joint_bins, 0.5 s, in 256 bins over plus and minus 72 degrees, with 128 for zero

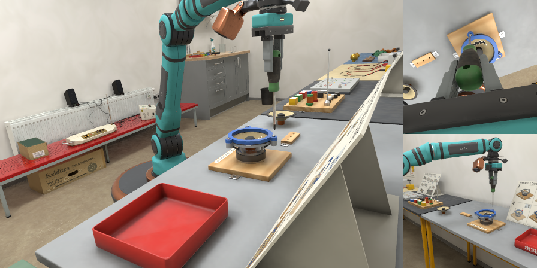R joints 5 20 64 0 95 165, 849 -73 274, 0 0 -100, 17 -99 0, 31. Camera 1368 -647 346, -80 53 -30, 57 82 -8

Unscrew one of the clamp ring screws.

128 127 132 128 125 126 50
